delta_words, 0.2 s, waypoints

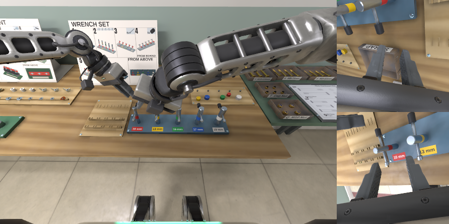R -64 283 256, -42 84 34, 89 46 -5, 41. L -152 322 364, 47 88 2, -80 42 43, 25. Base. Head 0 50. Camera 427, 0 77 64, 100 0 0

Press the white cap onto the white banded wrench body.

R right 109 away 50 tipnear 2 cw 1 tipright 4 L left 40 up 13 near 2 tipaway 19 cw 35 tipleft 9 B500500500
